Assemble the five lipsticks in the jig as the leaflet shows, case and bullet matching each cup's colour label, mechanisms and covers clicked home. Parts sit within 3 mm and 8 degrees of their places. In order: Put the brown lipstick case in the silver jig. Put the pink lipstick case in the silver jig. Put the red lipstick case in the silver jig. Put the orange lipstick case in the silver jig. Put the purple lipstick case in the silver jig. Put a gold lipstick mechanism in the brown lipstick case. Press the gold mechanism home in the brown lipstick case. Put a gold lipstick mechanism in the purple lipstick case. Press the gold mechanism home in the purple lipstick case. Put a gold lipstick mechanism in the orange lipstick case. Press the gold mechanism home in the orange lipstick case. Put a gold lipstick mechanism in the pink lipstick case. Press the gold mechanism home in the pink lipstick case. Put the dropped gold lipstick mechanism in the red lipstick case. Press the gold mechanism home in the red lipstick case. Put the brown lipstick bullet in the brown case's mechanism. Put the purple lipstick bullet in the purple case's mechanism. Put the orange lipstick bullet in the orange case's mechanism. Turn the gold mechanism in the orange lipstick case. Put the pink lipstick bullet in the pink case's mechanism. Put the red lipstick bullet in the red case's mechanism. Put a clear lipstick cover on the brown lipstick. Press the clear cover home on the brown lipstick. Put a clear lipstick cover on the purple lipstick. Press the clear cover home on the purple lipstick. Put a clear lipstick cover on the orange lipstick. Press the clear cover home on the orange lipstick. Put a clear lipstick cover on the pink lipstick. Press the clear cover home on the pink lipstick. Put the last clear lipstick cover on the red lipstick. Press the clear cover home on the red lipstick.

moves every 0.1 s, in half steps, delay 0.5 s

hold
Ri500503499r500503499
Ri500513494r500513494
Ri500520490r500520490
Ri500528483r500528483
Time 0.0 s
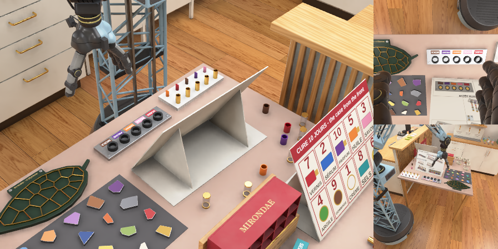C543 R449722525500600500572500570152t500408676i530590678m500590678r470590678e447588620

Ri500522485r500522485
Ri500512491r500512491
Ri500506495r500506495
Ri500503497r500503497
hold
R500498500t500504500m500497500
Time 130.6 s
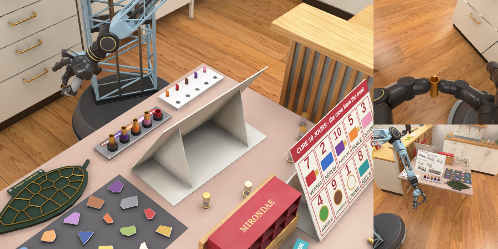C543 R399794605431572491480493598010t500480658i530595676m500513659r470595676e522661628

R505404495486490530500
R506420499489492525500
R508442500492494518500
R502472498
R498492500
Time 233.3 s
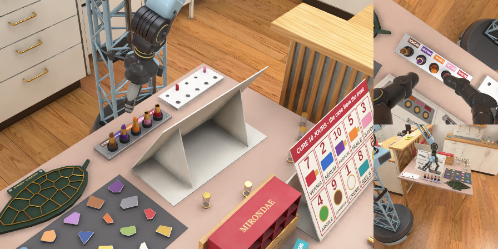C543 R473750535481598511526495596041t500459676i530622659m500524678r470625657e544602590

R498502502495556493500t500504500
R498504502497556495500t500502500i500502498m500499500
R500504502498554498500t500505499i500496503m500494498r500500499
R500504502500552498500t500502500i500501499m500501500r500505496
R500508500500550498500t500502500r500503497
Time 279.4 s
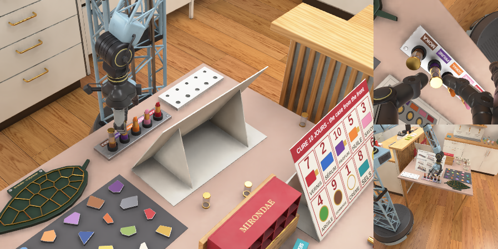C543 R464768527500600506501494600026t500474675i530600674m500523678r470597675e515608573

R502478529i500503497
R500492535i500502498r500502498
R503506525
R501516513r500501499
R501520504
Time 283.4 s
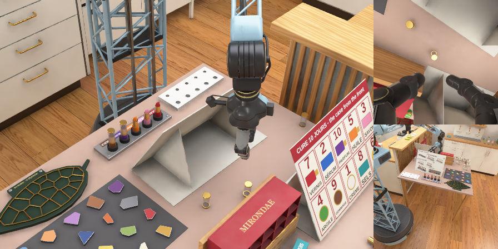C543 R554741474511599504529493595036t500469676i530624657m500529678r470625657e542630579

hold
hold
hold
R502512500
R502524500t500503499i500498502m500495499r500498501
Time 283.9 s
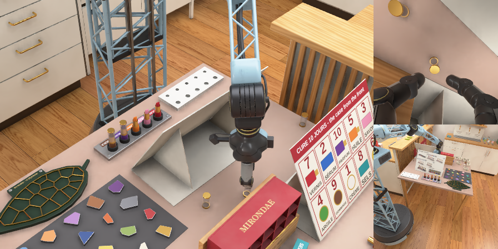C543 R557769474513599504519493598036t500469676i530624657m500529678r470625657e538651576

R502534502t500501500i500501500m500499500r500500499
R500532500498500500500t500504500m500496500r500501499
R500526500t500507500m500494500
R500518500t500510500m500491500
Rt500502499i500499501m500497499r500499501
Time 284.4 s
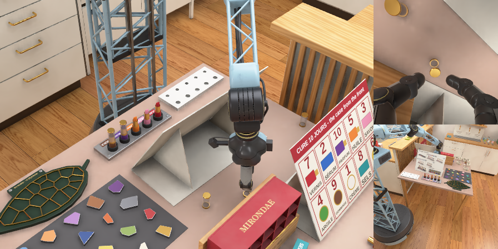C543 R557771474513599504519494598036t500469676i530624657m500529678r470625657e537653576

Rt500504499i500496504m500493498r500494505
Rt500501500i500499500m500498500r500500501
Rt500504499i500498501m500494499r500498502
R500496500t500507498i500496503m500491497r500494505
R500474500t500507498i500494505m500489496
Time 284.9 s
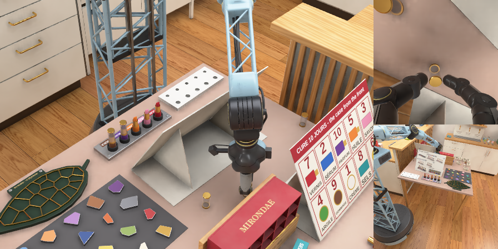C543 R558779475513599503519494598023t500475676i530625656m500522678r470625656e536659575

R498446500t500507498i500494504r500492506
R498408498500504500500i500495503r500492506
R496382499502506500500i500496503r500492505
R491366496502508500500i500492505r500492505e515398514
R484362498502510502500r500492505e511396515
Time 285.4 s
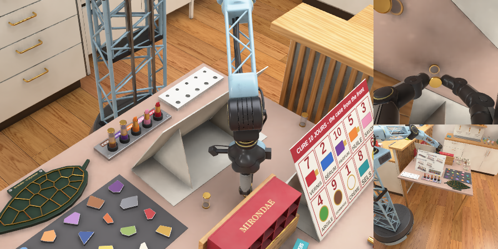C543 R558779475513599503519494598018t500477675i530618663m500519677r470621660e536659575

R477364503502512502500i500497502r500492505e508394518
R469366509502510502500i500497502r500492505
R457370519502508500500r500493504
R446378531i500499500
R433392544502498500500
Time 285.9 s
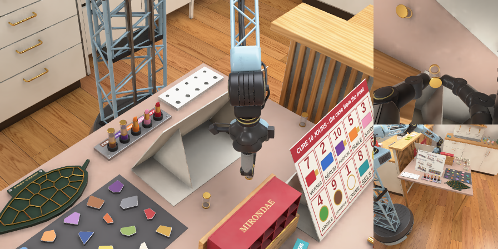C543 R557755474514599503522494597017t500478675i530609669m500518677r470608669e541639578

R422406556502494502500i500500499r500499500
R410426570502490502500i500497502
R403446577502488502500i500495503r500499500
R398480582502486500500i500495502r500498501e475424529
R398512580502484500500i500499500e469444518
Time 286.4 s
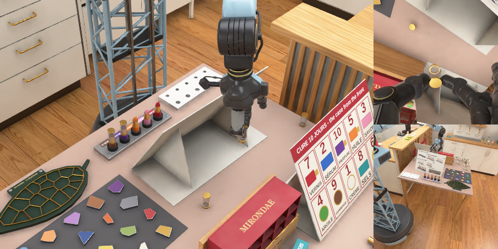C543 R548722477514599502530494595017t500478675i530603673m500518677r470598675e543611584

R401546576503484503500i500499500e470468504
R406566571502486502500i500497501e473488492
R413582567502488502500e473502482
R416590565502488502500
R417590561502488500500
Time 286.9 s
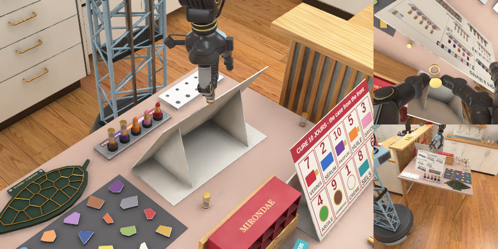C543 R525706495514599502522495597017t500478675i530599675m500518677r470596676e540586595

R417588561502488500500
R416586563500486500500
R415584567500486502500
R418582566500488502500
R423578559500488502500
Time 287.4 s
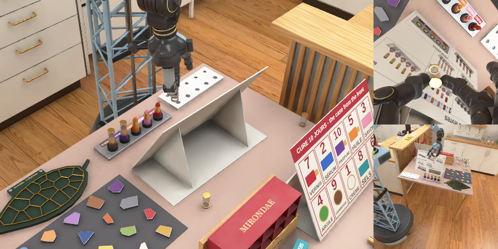C543 R502723513513599504509495599017t500478675i530595676m500518677r470595677e532582593

R443566543500492500500
R466550525500494500500
R485526511
R497510505
hold
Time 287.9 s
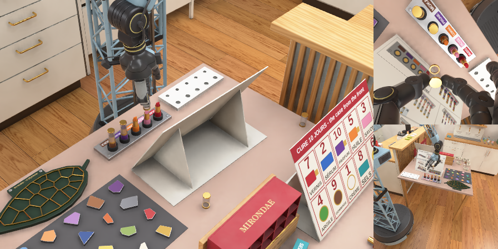C543 R481745529512599506498494600017t500478675i530595676m500518677r470595677e520588583

hold
R502504500
R502510502
R500516502
R500518502
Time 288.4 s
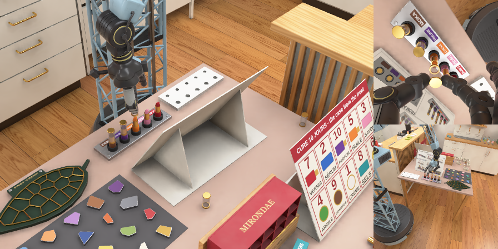C543 R472756536512599507493494600017t500478675i530595676m500518677r470595677e513593578

R500520500
R500522500
R500522500
R500522500
R500522500
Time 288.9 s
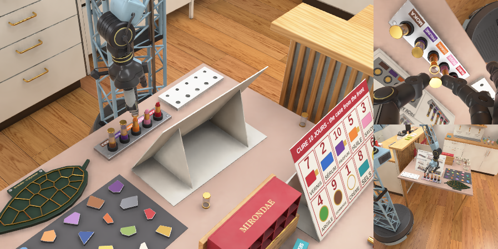C543 R472758536512599507493494600017t500478675i530595676m500518677r470595677e513594578

R500524500
R500522500
R500518500
hold
hold
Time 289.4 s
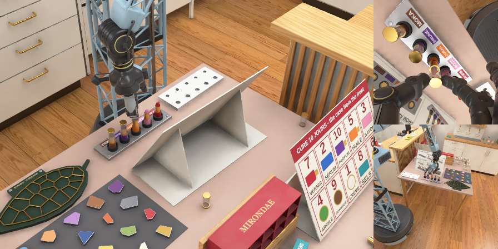C543 R472763536512599507493494600017t500478675i530595676m500518677r470595677e512599575

hold
hold
Rt500503499m500495498
R500500500500498500500t500499500m500499500
Rm500501500
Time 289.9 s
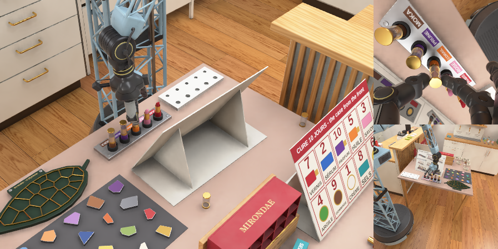C543 R472768536512599507493494600017t500478675i530595676m500518677r470595677e512602574

Rt500499500
hold
hold
Rt500497500m500503500
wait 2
R500498500i500514493m500502500r500515492
R500496500i500517491m500502500r500517491
R500482502i500517490r500517490
R500466502i500515489r500513491
R500460510i500513490r500510492
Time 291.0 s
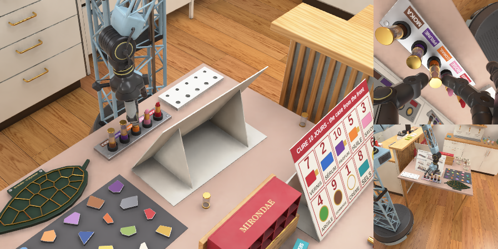C543 R472768536512599507492494599025t500474675i530595676m500522678r470595677e512602574

R498468520i500510492r500509493
R498480528
R497492532e490478508
R498506526i500501499r500505496
R499514514r500504496
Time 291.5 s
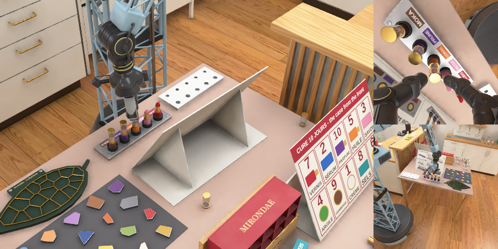C543 R472763536512599506492494600027t500474675i530617663m500524678r470616664e512599575

R499520504
R500520500
R502516502t500498501
Rt500496502
Rt500495503
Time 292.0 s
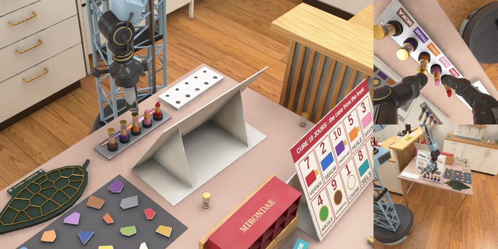C543 R472761543512599506492495600027t500474675i530624657m500524678r470623659e511593578

Rt500494504
R502510502t500490504m500503500
R502496502t500487504m500504500
R507480504t500486503
R528470510504496501500t500489502
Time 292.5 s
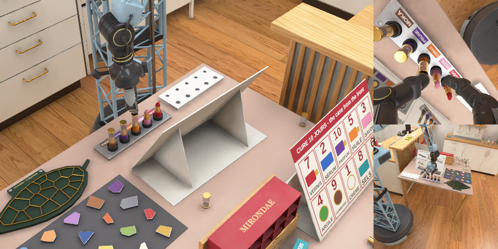C543 R472762543512599505492496600024t500477673i530624657m500524678r470625657e510594577

R555466521502492500500t500498500
R591468533502486502500t500504499
R616470542502482502500
R629472546499480504500t500504499
R631472546499478504500
R631470546499478504500
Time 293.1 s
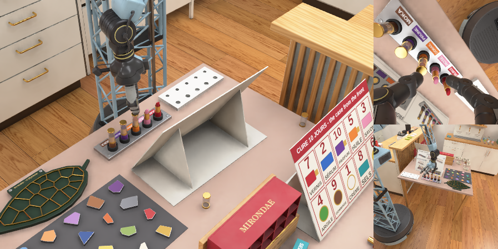C543 R474759544512599506491495599040t500464677i530624657m500528678r470625657e512591579

R633470546502480502500
R633468546502480502500
R631468546499480504500
R630468543499480504500
R630472542499482504500
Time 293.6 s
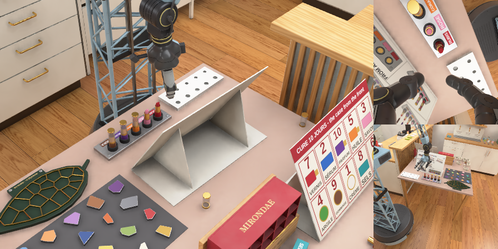C543 R502751554508599507476495597037t500468676i530624657m500528678r470625657e531581593

R634474534499482504500e565492584
R636480524499482504500e562502580
R631488503498484502500e560520563
R622498478498486502500e558538544
R611512445498490502500e551558511
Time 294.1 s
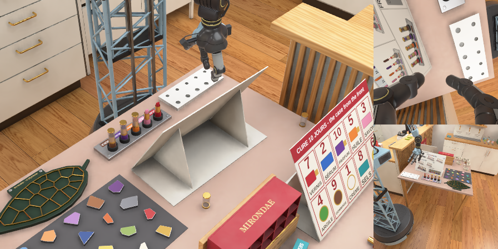C543 R535743565503600508459494591037t500468676i530624657m500528678r470625657e553574616

R602528420500492502500e545578483
R594544408e539594464
R590558410498498500500e532602456
R589574434
R590584463
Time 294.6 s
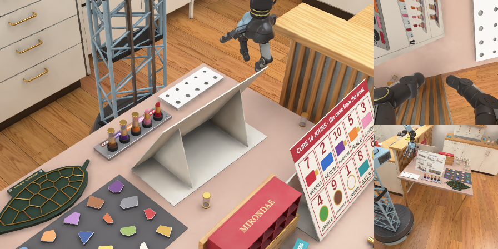C543 R569738568499600506446494584037t500468676i530624657m500528678r470625657e569577634

R590588494496502499500
R583586513
R563572520
R539554517498502498500
R517528508
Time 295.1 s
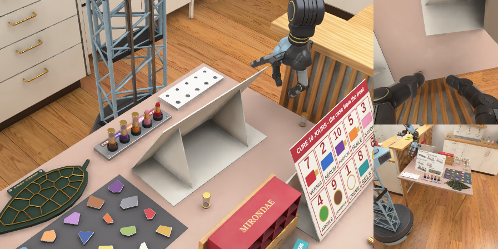C543 R593750548496600507443493582037t500468676i530624657m500528678r470625657e580602627

hold
R500500500
R498500500
R498502500t500503499m500499500
R498512502m500498500r500500501
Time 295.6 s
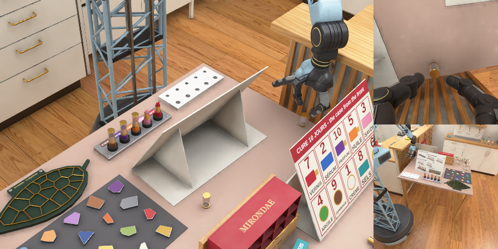C543 R612769550496600505444493583037t500468676i530624657m500528678r470625657e587623628

R497522503t500506499i500496504m500494499r500495504
R497530503t500503500i500501500m500498500r500499500
R498530500t500505500m500496500
R500526500m500497501
R500518500t500504500
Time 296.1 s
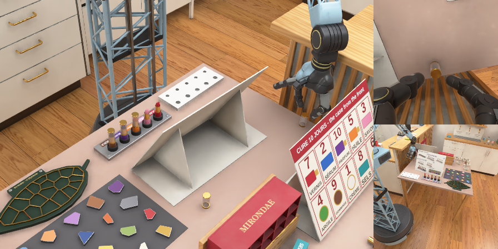C543 R612771550496600505445494583036t500468676i530624657m500528678r470625657e587624628

Rt500504500m500496500
Rt500504500m500495500
R500500500t500504500m500495500
Rt500501500m500498499
Rt500503498i500499501m500494497r500504497
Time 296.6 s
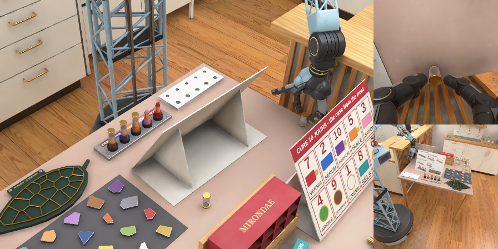C543 R612778551496600505445494583026t500474676i530624658m500523678r470619662e588629627

Rt500506497i500494505m500489495r500499501
Rt500507497i500490508r500495504
Rr500491507
Ri500492506m500490497r500491506
Ri500492505r500494504
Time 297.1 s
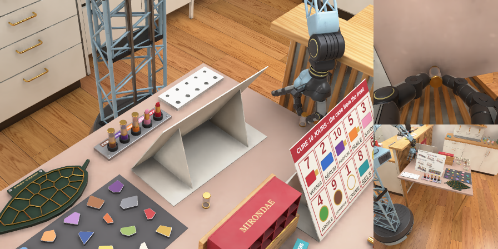C543 R612779551497600505445494583019t500478676i530624658m500520679r470619662e588629627

Ri500492505r500494504
R498496500i500492505r500492505
R489478495500496500500i500492505
R476454490500490500500i500492504
R452424487500480500500e477418493
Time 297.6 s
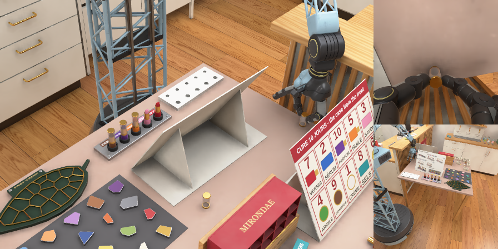C543 R612779551497600505445494583018t500478675i530614666m500519677r470612667e588629627

R428408492500470500500i500496502r500498501
R416396510500466500500i500496502r500498501
R411396529500466500500
R409404549500468502500
R399420557502472502500r500498501
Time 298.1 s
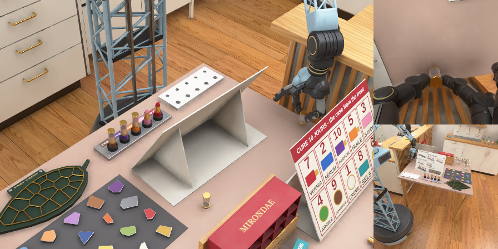C543 R610775550496600505442494581018t500478675i530601674m500519677r470603673e587625627

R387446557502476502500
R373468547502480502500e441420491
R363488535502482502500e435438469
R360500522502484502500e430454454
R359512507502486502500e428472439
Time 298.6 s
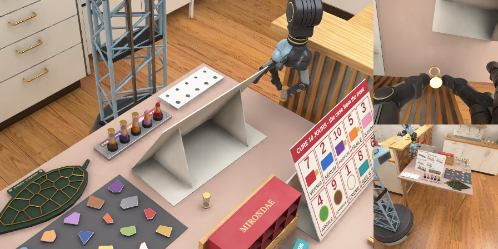C543 R589750554496600503422496562018t500478675i530596676m500519677r470601674e577595629

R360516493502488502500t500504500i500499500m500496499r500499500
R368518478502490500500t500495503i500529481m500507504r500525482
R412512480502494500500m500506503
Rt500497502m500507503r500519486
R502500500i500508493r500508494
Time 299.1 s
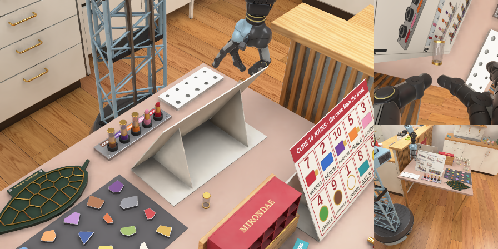C543 R557742565496600502412495547006t500482674i530595676m500511675r470599675e561575625

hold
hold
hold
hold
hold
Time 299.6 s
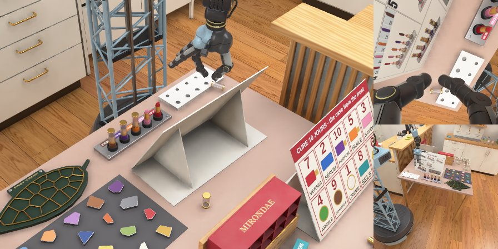C543 R531746562495600503408495540011t500480676i530622659m500515677r470622659e545572611

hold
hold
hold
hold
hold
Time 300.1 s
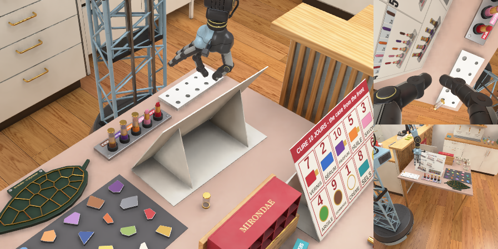C543 R532746562495600503409494540012t500481676i530624657m500517678r470625657e546573611

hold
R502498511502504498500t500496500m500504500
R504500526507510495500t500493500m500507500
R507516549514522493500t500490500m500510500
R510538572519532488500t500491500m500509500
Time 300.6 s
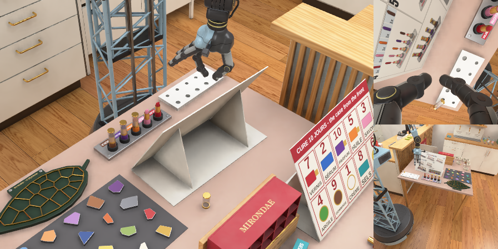C543 R532746562495600502409494540012t500481676i530624657m500517678r470625657e546573611

R515552589524538485500
R513554595525542481500
R512552593523542479500e432532427
R511548587519538478500e428538427
R511546580517536477500e417544424
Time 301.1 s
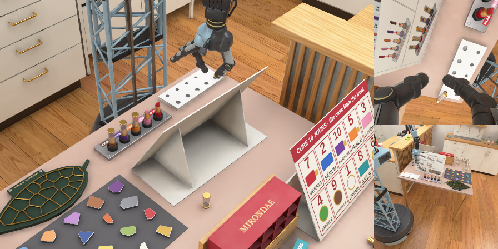C543 R533748569499600509413494549027t500474676i530625657m500524678r470624657e545572610

R510544576515534479500e401550418
R508540574513532478500e401558422
R507538569511530480500e419564432
R508538557508524483500e450566450
R505532540505516487500
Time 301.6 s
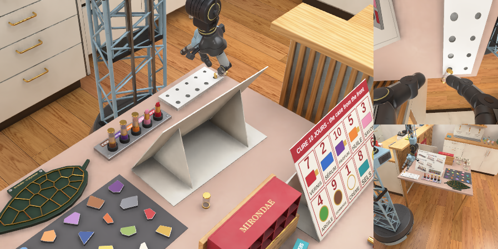C543 R538761593521595524434495575036t500469676i530625657m500528678r470624657e532580595

R503518521504508493500
R500506508
hold
hold
R502514498504500501500t500501500m500499500
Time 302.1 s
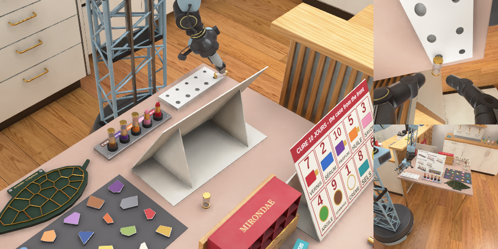C543 R540771610541588525455496589036t500469676i530625657m500529678r470624657e513594578

R504528499507500504500t500502500m500498500
R504536499t500503499i500499501m500496499
R502534498t500501500i500501500m500499500
R500528500t500502500i500500501m500498500
R498520500t500504499i500495504m500494498r500498502
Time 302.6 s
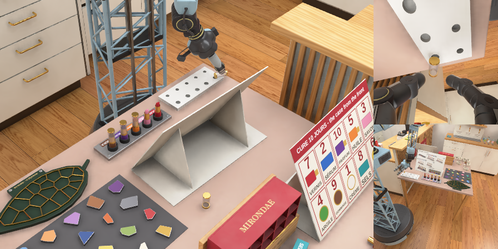C543 R541773611544586525457496590036t500469676i530625657m500529678r470624657e512598576

R500512500t500502500i500499500m500498500r500500499
Rt500505501m500497501
Rt500503501i500503497m500498502
Rt500504500m500496500
Rt500505500m500494500
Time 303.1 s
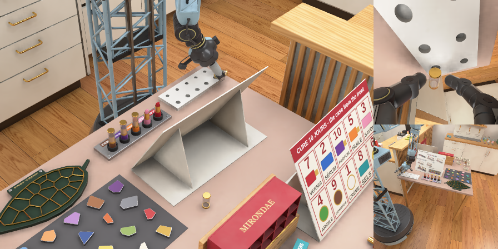C543 R541781611542586528457492590031t500472676i530624657m500526678r470624657e513606573

Rt500502499m500498499
Rt500504499i500499501m500494498r500504497
Rt500506498i500496503m500490496r500499500
Rt500507498i500493506m500488496r500495504
Rt500508497i500492506r500492506
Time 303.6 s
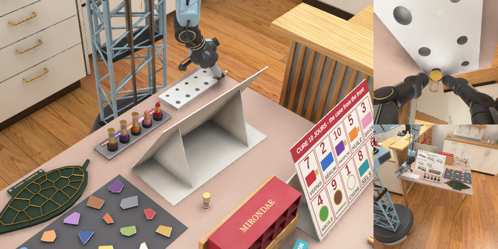C543 R541782611542586528457492590021t500476676i530624657m500521678r470619662e514608572

Ri500492506r500492506
Ri500492506r500492506
Ri500492505m500489496r500492505
R500498500i500492505r500492505
R500480500i500492505r500495503
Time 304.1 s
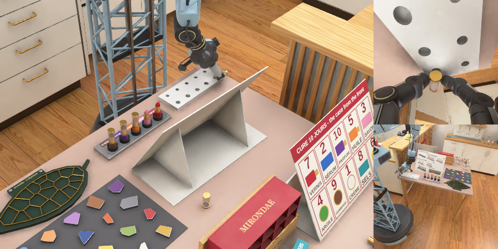C543 R541782611542586528457492590017t500478676i530619661m500518678r470617663e514608572

R498460500i500494504r500495503
R492452492497498503500i500494504e490444518
R484458482495496511500i500493504e499440524
R468460462489490522500i500493504
R453460446484484533500
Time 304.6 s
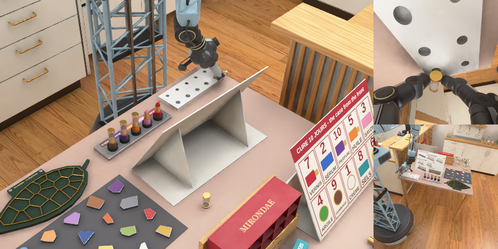C543 R541782611542586528457492590017t500478675i530607669m500519678r470605672e514608572

R443462436479482540500i500496502r500499500
R442468432476482544500e571438567
R445474434474484541500e584456566
R450478440475484537500r500497501e592472566
R451480444473486537500
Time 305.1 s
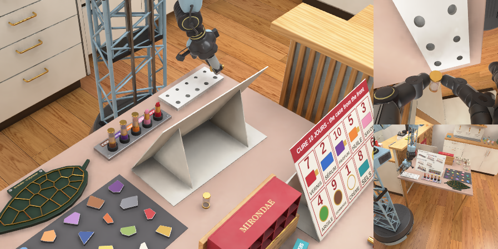C543 R536771606532592524454493588017t500478675i530597675m500519678r470601674e514594578

R449482443471486539500r500496502
R448482441469484538500
R444484438466482540500
R437486433464482543500e576534536
R433488432462484543500e574548525
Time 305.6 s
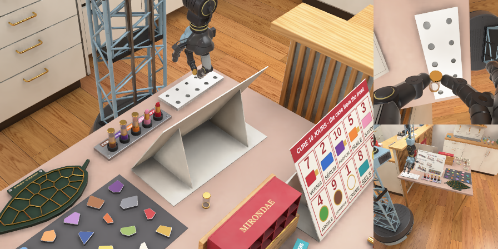C543 R521763589497600507443493582017t500479675i530595676m500519678r470598675e530579593

R437488433460484542500e561558512
R433490432458482540500e550572497
R432494429459482538500
R434496430457482535500
R439500435460482532500
